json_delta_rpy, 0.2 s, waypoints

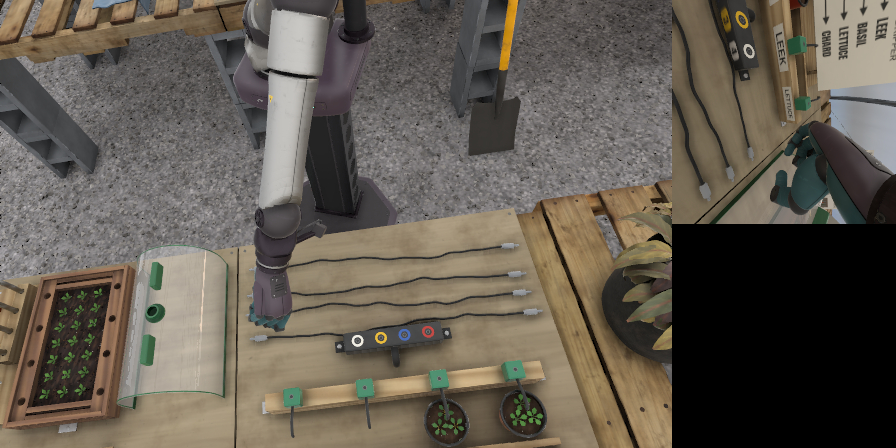R 609 108 128, 19 -59 -79, 77 59 -25, 12, tips 17 27 106, 17 66 108, 6 43 74, -10 40 66, -21 39 59. Base. Camera 809 416 958, -44 -22 -87, -26 96 -11

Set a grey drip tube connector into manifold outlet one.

{"arm": {"position": {"x": 27.1, "y": -19.3, "z": -34.8}, "rotation": {"roll": 7.3, "pitch": -6.2, "yaw": -9.2}, "grip": 0.12, "thumb": {"thumb_x": 0.0, "thumb_y": -0.2, "thumb_z": 0.1}, "index": {"index_x": -0.5, "index_y": 0.0, "index_z": 0.0}, "middle": {"middle_x": -0.1, "middle_y": 0.1, "middle_z": 0.3}, "ring": {"ring_x": -0.1, "ring_y": 0.2, "ring_z": -0.1}, "little": {"little_x": 0.6, "little_y": 0.4, "little_z": -0.1}}, "base": {"forward": -0.2, "left": -0.3, "turn_left": 0.0}}
